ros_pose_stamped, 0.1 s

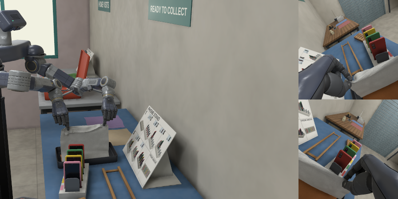R 464 -175 194, 23 -3 -97, 51 -85 15, 0, tips 15 38 125, 16 53 126, 6 45 63, -10 43 56, -22 42 51. L 627 -78 199, -8 -21 -97, -50 85 -15, 0, tips 9 -42 122, 17 -51 123, 7 -45 63, -10 -43 56, -22 -42 51. Base. Camera 1176 -1644 820, -19 94 -28, 98 21 4
right_pose: {position: {x: 0.4642, y: -0.1747, z: 0.1943}, orientation: {x: 0.956, y: 0.271, z: 0.105, w: 0.047}}
right_gripper: {position: 0.0000}
right_thumb: {thumb_x: 0.0147, thumb_y: 0.0381, thumb_z: 0.1250}
right_index: {index_x: 0.0164, index_y: 0.0528, index_z: 0.1259}
right_middle: {middle_x: 0.0061, middle_y: 0.0453, middle_z: 0.0626}
right_ring: {ring_x: -0.0098, ring_y: 0.0426, ring_z: 0.0557}
right_little: {little_x: -0.0220, little_y: 0.0420, little_z: 0.0509}
left_pose: {position: {x: 0.6272, y: -0.0778, z: 0.1988}, orientation: {x: 0.256, y: -0.960, z: 0.094, w: 0.065}}
left_gripper: {position: 0.0000}
left_thumb: {thumb_x: 0.0093, thumb_y: -0.0422, thumb_z: 0.1221}
left_index: {index_x: 0.0171, index_y: -0.0510, index_z: 0.1231}
left_middle: {middle_x: 0.0067, middle_y: -0.0449, middle_z: 0.0630}
left_ring: {ring_x: -0.0098, ring_y: -0.0425, ring_z: 0.0558}
left_little: {little_x: -0.0220, little_y: -0.0420, little_z: 0.0508}
base: {forward: 0.0000, left: 0.0000, turn_left: 0.000}

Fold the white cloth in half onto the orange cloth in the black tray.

right_pose: {position: {x: 0.4565, y: -0.1619, z: 0.1789}, orientation: {x: 0.957, y: 0.270, z: 0.101, w: 0.037}}
right_thumb: {thumb_x: 0.0162, thumb_y: 0.0523, thumb_z: 0.1203}
right_index: {index_x: 0.0186, index_y: 0.0384, index_z: 0.1205}
right_middle: {middle_x: 0.0061, middle_y: 0.0446, middle_z: 0.0632}
right_ring: {ring_x: -0.0099, ring_y: 0.0421, ring_z: 0.0561}
right_little: {little_x: -0.0216, little_y: 0.0418, little_z: 0.0512}
left_pose: {position: {x: 0.6199, y: -0.0654, z: 0.1836}, orientation: {x: 0.257, y: -0.960, z: 0.084, w: 0.068}}
left_thumb: {thumb_x: 0.0194, thumb_y: -0.0704, thumb_z: 0.1076}
left_index: {index_x: 0.0227, index_y: -0.0257, index_z: 0.1084}
left_middle: {middle_x: 0.0067, middle_y: -0.0450, middle_z: 0.0630}
left_ring: {ring_x: -0.0098, ring_y: -0.0426, ring_z: 0.0558}
left_little: {little_x: -0.0217, little_y: -0.0421, little_z: 0.0507}
